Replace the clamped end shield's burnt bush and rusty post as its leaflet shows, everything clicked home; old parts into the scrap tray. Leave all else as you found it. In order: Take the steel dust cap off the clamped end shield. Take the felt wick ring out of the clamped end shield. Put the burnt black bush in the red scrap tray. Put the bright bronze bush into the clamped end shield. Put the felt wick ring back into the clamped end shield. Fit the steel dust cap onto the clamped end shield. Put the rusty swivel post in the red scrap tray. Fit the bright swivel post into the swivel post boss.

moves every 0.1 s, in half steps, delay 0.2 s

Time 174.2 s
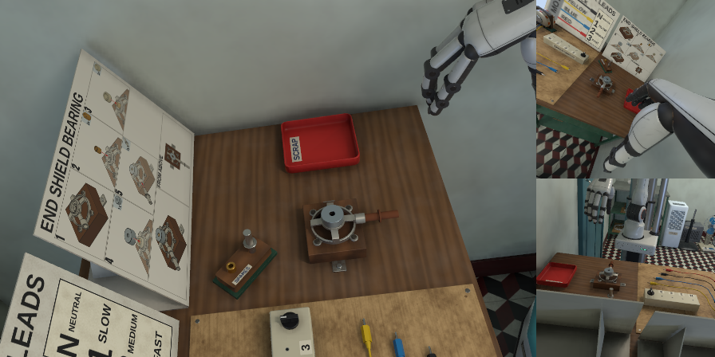C550 R569655408500600501400500507136t521485675i530648677m506649678r482650673l460647646e697589368

hold
Ri499500500m500498500
Ri497500500m500473498r500485502l500497502
Ri494500500m501437479r501441491l502469509
Ri493500499m502425446r502417458l509424494
Rm503448440r503433425l510416454
Rm502480460r502472437l506450436
R500500500l501488453
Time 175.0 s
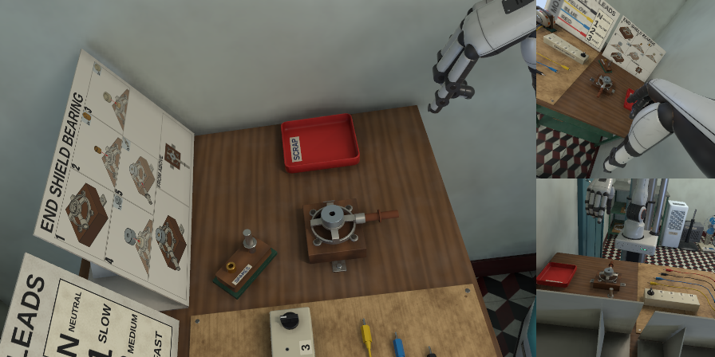C550 R570655408500600501400500507103t521484675i523645677m507571637r484570643l467584648e697589368

Rm500499492r501500493l500502480
Ri500501500m500500494r500500497l501501494
R490504497t500506501i500496500l501501496
R473510490t500511501i500490500
R446522483500506500500t500514501i500488500l500500499
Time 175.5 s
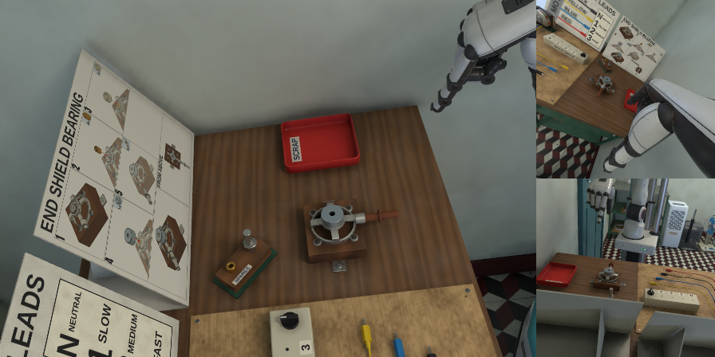C550 R569655408500600501400500507097t521484675i522643678m509562607r486557595l469555587e697589368

R419532473499512502500t500513500i500489500
R401542465501520503500t500512500i500488500
R393544463501526503500t500512500i500489500
R388546459500530504500t500512500i500489500
R392548461501530507500t500511500i500488494
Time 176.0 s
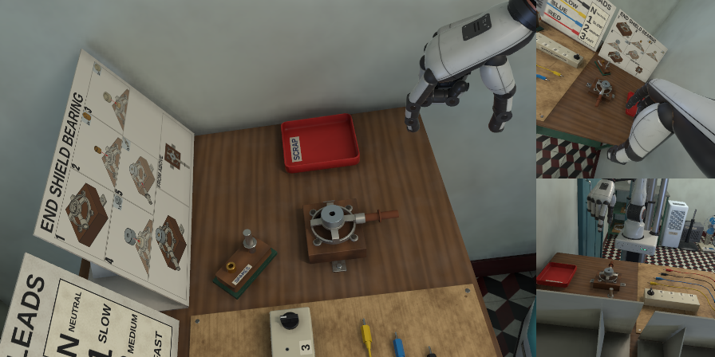C550 R553662402501600501401501516068t522504677i522625678m509562606r486557593l469555585e685588374

R390550460502532508500t500509498i500488488
R390552460502532505500t500509492i501489480
R397552463502526505500t500510484i500497491
R408552469502520505500t500506488i501497492
R433546478502512505500t500504491
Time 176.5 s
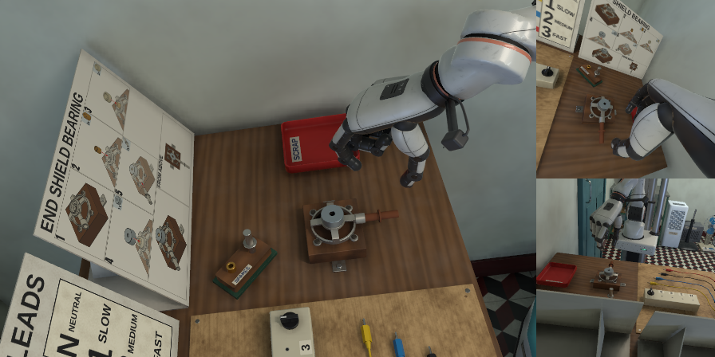C550 R522676392500600501410499544040t522522674i522604664m509562606r486557593l469555585e656593375

R457538486502506505500t500503497i500498500m500500499
R480522494t501509496i501494501m500500496r500501497l501501497
Rt501503497i500500499m500500499r500501500l501500500
Rt500504500i501496496m500500499r500500499l501500499
Rt501497497i500503498m500500502r500500502l500500501
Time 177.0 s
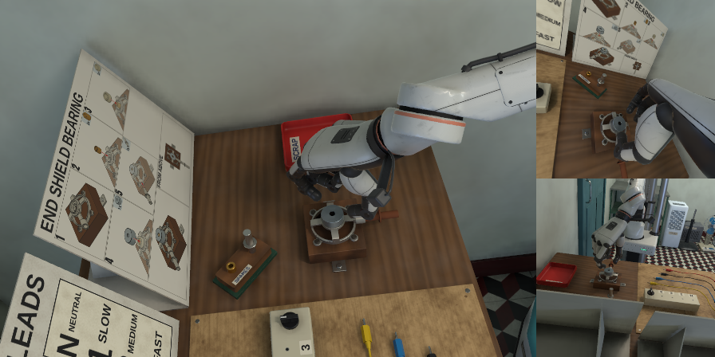C550 R506688386498600502415497553027t522532659i523599659m509562604r486557593l469556584e639601373

Rl500500501
hold
hold
R504498502
hold
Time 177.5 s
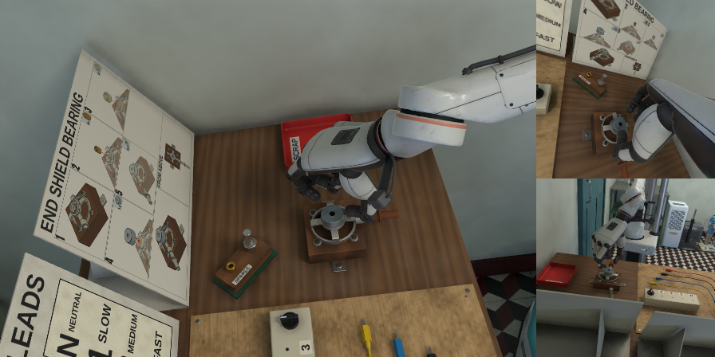C550 R505688386497600502415496553028t524532654i524600656m509562605r486557594l470556585e639601373

hold
hold
R501508503
R502520505
R502528505
R501526503
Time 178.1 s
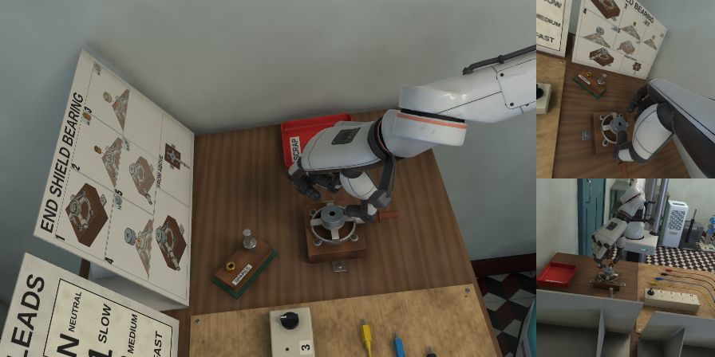C550 R505689387497600502415496553028t524532654i524600656m509562605r486557594l470556585e638601373

R502526501
R502524501
R503514499
R502502501
hold
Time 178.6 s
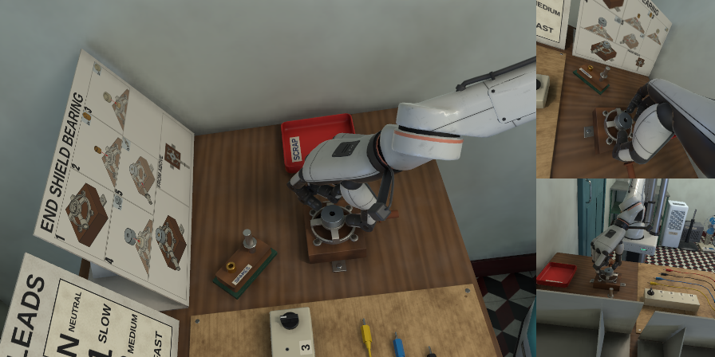C550 R505696387497600502415497553028t524532654i524600656m509562605r486557594l470556585e637602373

R502498501
Rt500506500i500498500
Rt500508500i500496500
hold
Ri500496500
Rt500497500i500496501
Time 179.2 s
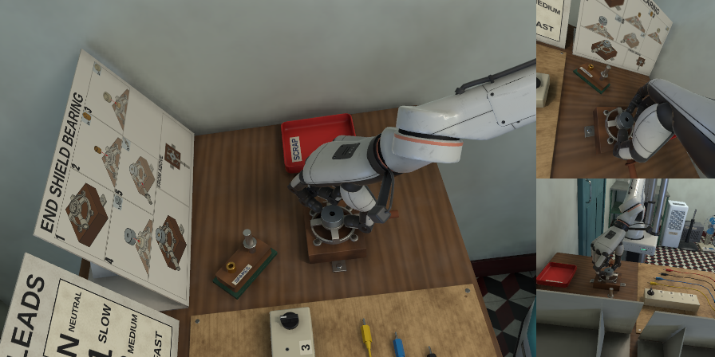C550 R505697387497600502415496553022t524537654i524598656m509562605r486557594l470556585e637602373

Ri500496501
Rt500502499i500497499l501500499
Rt501512496i502490495m500500496r500500496l501500497
Rt502520493i503482491m500500495l501500496
Rt502519493i504481491m500500495r500500496l501501496
Rt502520493i504480491m500500495r500500496l501501496
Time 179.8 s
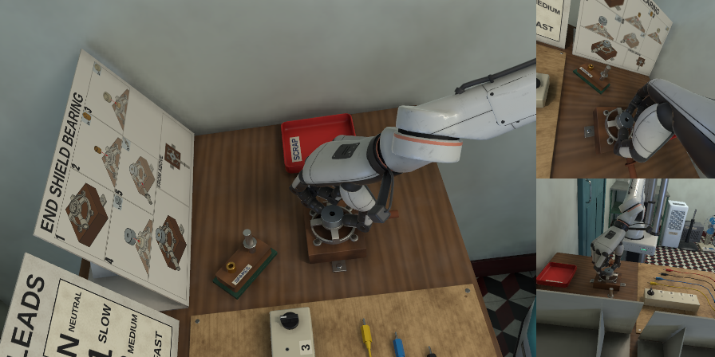C550 R505697387497600502415496553017t524539654i524594656m509562604r486557593l470556584e637602373

R503492499m500500496r500501496
R505488498m500500496r500501496l500501497
R505486498t502520492m500500496r500501496l500501497
R505490498m500500496r500501496l500501497
R503488499m500500496r500501496l500501497
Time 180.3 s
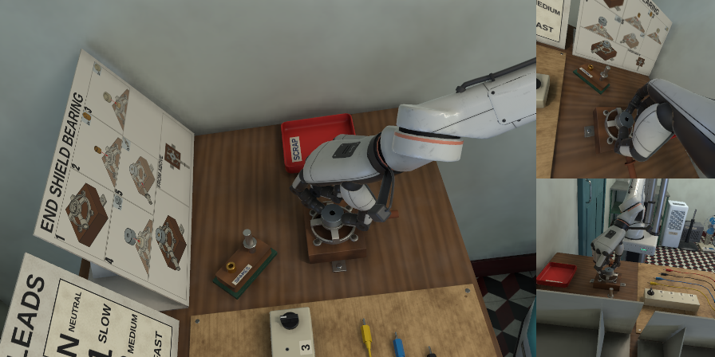C550 R506696387497600502416497553015t524541654i525593655m509562596r486558586l470557578e637602373

R502486501m500501497l500501497
R501484503m500502497r499502498
R499484502
R498484504
R498486504t503520492r500502499
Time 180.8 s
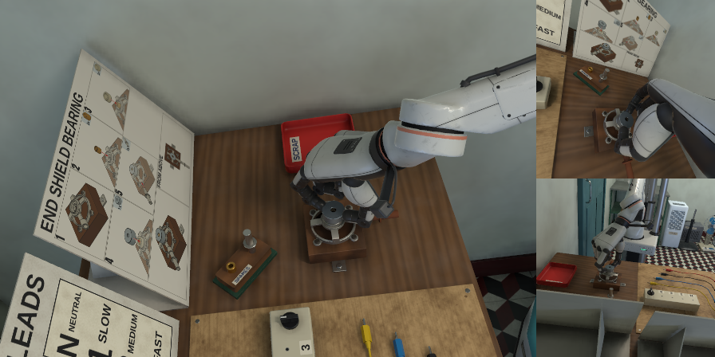C550 R506693387497600502415496553016t524541654i525593655m509563590r486559580l469559573e638601373

R501490503
R502494501
hold
hold
R494480503t502517493i502483493
